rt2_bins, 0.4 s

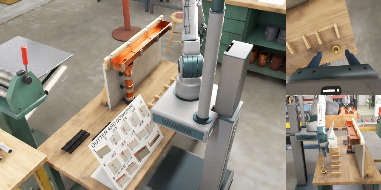R 235 -464 202, 14 -3 -99, -24 -97 0, 78. Base. Camera -359 1073 1211, 43 -64 -64, -85 -52 -4

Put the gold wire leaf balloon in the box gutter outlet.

0 104 127 73 127 124 166 75 128 128 128
